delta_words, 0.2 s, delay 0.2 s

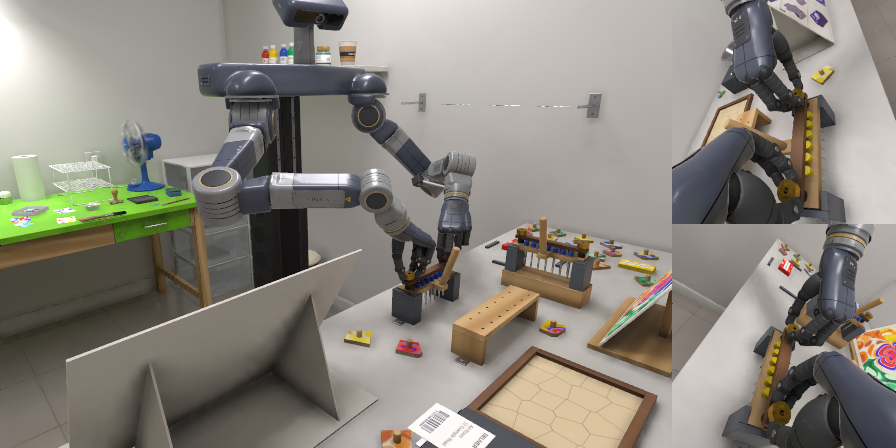R 161 397 908, -1 100 0, 84 0 54, 18, tips 15 30 124, 24 62 125, 7 63 126, -10 41 58, -21 40 52. L 268 397 1009, 1 100 1, 30 -1 95, 16, tips 17 -29 124, 24 -59 125, 6 -62 125, -10 -41 57, -21 -41 52. Base. Camera 509, 0 29 96, 100 1 0

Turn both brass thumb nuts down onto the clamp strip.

R down 1 near 1 cw 43 close 15t502513496i498493498m500491497r500501499l500501499 L right 1 down 1 cw 43 close 15t497487496i499505498m500506497r500498499l500500500 B500500500
